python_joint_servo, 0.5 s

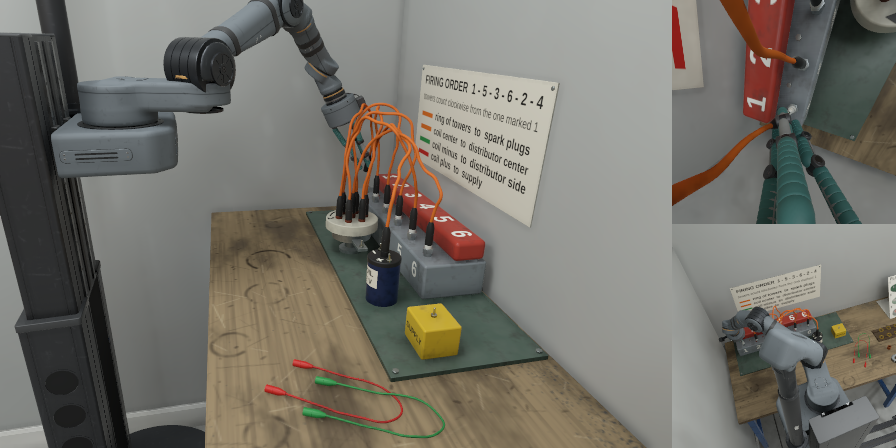R joints 11 -54 57 77 -49 42 104, 673 254 181, 44 -9 -90, -62 -75 -23, 20. Torso joints 941. Base. Camera 174 -991 515, 29 88 -37, 95 -31 3
arm.servo_j([0.187, -0.939, 1.001, 1.344, -0.853, 0.725, 1.811])
arm.gripper.move(0.020)
torso.move(0.941)
base.move(0.000, 0.000, 0.000)

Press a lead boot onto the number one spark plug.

arm.servo_j([0.248, -1.044, 1.053, 1.351, -1.009, 0.696, 2.016])
arm.gripper.move(0.010)
